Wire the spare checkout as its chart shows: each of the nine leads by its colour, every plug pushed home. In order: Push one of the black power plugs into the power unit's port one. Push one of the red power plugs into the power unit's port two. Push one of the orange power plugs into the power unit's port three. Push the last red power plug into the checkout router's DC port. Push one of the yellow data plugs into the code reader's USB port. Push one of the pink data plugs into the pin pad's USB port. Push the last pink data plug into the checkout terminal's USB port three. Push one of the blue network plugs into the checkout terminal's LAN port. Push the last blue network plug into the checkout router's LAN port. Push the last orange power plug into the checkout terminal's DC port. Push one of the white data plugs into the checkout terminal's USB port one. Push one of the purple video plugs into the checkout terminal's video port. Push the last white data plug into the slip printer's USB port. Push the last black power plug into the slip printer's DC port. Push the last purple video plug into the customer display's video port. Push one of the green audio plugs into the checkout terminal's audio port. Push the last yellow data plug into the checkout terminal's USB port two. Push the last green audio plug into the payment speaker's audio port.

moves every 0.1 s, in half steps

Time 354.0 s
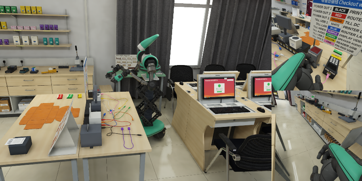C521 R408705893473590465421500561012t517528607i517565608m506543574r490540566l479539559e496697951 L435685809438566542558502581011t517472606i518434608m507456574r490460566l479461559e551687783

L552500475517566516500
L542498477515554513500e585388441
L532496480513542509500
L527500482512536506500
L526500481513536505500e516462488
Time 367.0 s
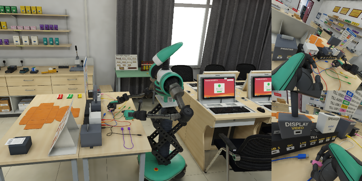C521 R440731703465589471420488559003t519533607i519557609m507544563r490541556l478541551e539701761 L491683605498541591600500503011t517472606i518434608m507456574r490460566l479461559e599671578

R496420520498510496500r500502499
R496414529497516495500t500516491i501484489e479492499
R493420546496522495500t501518489i502482487e477492498
R490430562495530494500t502521487i503479485r499501500e478492495
R486450580494540492500t503524484i504477482e480494492
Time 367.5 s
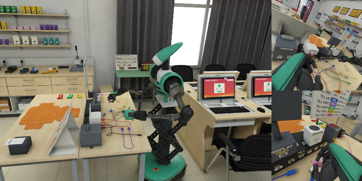C521 R438709715463589474433494574003t519533607i518557609m506545562r490543556l478542550e534699761 L491683605498541591600500503011t517472606i518434608m507456574r490460566l479461559e599671578

R482466595492548493500t503526481i506475479e481494494
R477484604493554495500t503528479i507474477e484494494
R475496605496554495500e484494494
R473510595499550498500e485492496
R473524577500542500500
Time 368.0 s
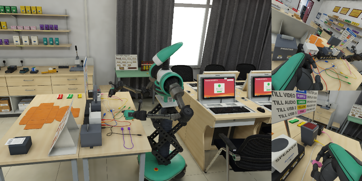C521 R433708741458590487472500596003t519534607i518557609m506545562r490543556l478542550e530698760 L491683605498541591600500503011t517472606i518434608m507456574r490460566l479461559e599671578

R472536553500530500500
R474544533500518500500
R473550513
R474554501503504501500
R476556496
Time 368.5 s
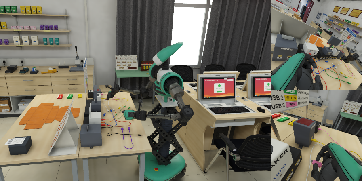C521 R426720747457590493484500599003t519534608i518557609m506545562r490543556l478542550e528697757 L491683605498541591600500503011t517472606i518434608m507456574r490460566l479461559e599671578

R477556493500500500500
R479548497
R481540498
R488528497
R494518496
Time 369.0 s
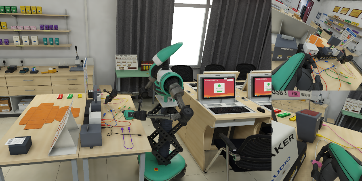C521 R421731746457590493483500599003t519534608i518557609m506545562r490543556l478542550e526697754 L491683605498541591600500503011t517472606i518434608m507456574r490460566l479461559e599671578

R497508499t503527480i507474478
Rt502523484i506477482m500500499r500500499
Rt501519487i504480485m500501498r500501498l500501499
Rt501515490i504484489
Rt500514491i503485490m500501500r500500499
